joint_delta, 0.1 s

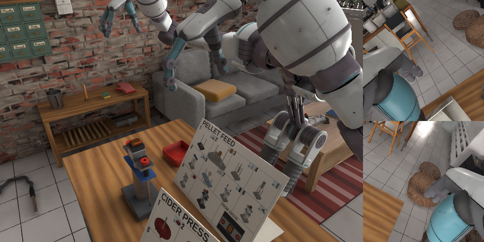R joints 113 64 -43 107 -101 106 -145, 637 -400 551, 0 1 -100, 100 0 0, 119, tips 21 -14 152, 30 130 154, 6 130 155. L joints 115 48 -43 103 71 -113 42, 682 282 575, 0 0 -100, -100 0 0, 119, tips 21 14 152, 30 -130 154, 6 -130 154. Torso joints 478. Base. Camera 988 773 793, -41 -76 -51, -87 49 -3

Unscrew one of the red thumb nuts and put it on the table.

R500500500500499499500500 L500500500500500501500500 B499501500
